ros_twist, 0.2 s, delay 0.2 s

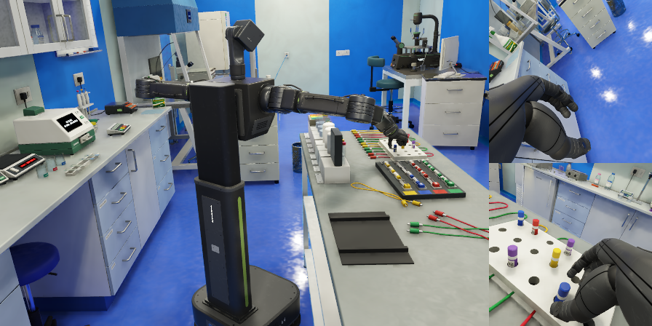R 548 -483 53, 36 28 -89, 78 -61 12, 23, tips 13 14 105, 12 64 105, 6 36 62, -8 34 55, -18 33 50. L 281 532 135, 0 1 -100, -67 -74 0, 36, tips 13 -15 105, 20 -64 105, 6 -64 105, -8 -34 55, -18 -33 50. Base. Camera -1220 -1184 614, 69 64 -32, 66 -75 -6

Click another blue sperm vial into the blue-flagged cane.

right_twist: {linear: {x: 0.005, y: 0.006, z: 0.006}, angular: {x: -0.53, y: 0.32, z: 0.24}}
right_gripper: {position: 0.023}
right_thumb: {thumb_x: 0.000, thumb_y: 0.000, thumb_z: 0.000}
right_index: {index_x: 0.000, index_y: 0.000, index_z: 0.000}
right_middle: {middle_x: 0.000, middle_y: 0.000, middle_z: 0.000}
right_ring: {ring_x: 0.000, ring_y: 0.000, ring_z: 0.000}
right_little: {little_x: 0.000, little_y: 0.000, little_z: 0.000}
left_twist: {linear: {x: 0.000, y: 0.000, z: 0.000}, angular: {x: 0.00, y: 0.00, z: 0.00}}
left_gripper: {position: 0.036}
left_thumb: {thumb_x: 0.000, thumb_y: 0.000, thumb_z: 0.000}
left_index: {index_x: 0.000, index_y: 0.000, index_z: 0.000}
left_middle: {middle_x: 0.000, middle_y: 0.000, middle_z: 0.000}
left_ring: {ring_x: 0.000, ring_y: 0.000, ring_z: 0.000}
left_little: {little_x: 0.000, little_y: 0.000, little_z: 0.000}
cmd_vel: {linear: {x: 0.000, y: 0.000}, angular: {z: 0.00}}
